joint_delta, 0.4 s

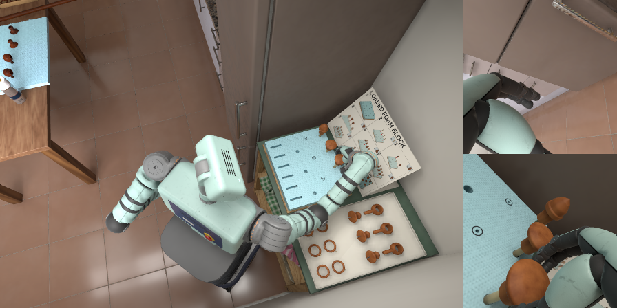R joints 41 25 18 86 88 -126 3, 549 -314 977, 1 -2 -100, 70 71 -1, 46, tips 13 9 105, 20 67 105, 6 67 105. L joints -57 17 0 109 6 0 -6, 83 384 692, 17 29 -94, -98 8 -16, 81, tips 13 10 103, 18 -89 104, 3 -90 105. Torso joints 286. Base. Camera -155 -249 2216, 33 26 -91, 57 -82 -3

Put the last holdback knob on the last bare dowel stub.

R494497500501492508490485t501517498i499491499m500491498 B500500500
